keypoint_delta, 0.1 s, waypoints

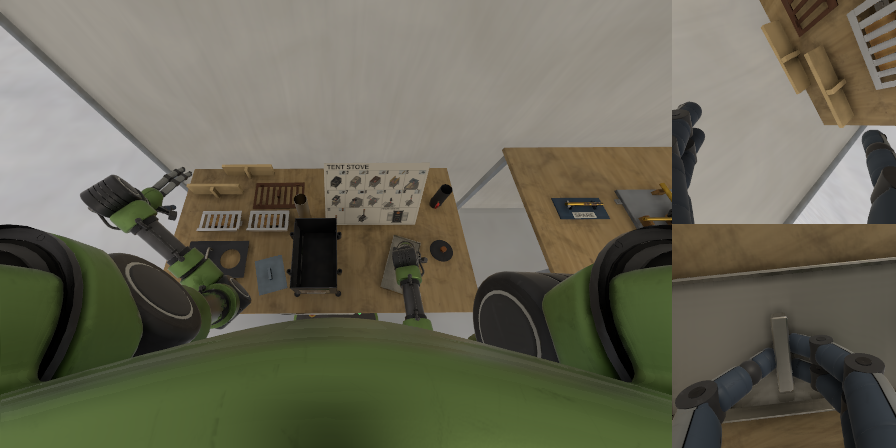R 277 947 238, 11 99 -9, -33 -5 -94, 5, tips 0 -12 144, 12 10 146, -12 10 146. L -516 624 397, 11 64 76, -56 67 -48, 126, tips 0 75 145, 12 -74 147, -12 -74 147. Base. Head 0 66. Camera 970, 0 91 41, 100 0 0

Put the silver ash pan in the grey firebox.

R499470500499500497503501507t500529482i500478488m500478488 L499500499 B500500500 E501500
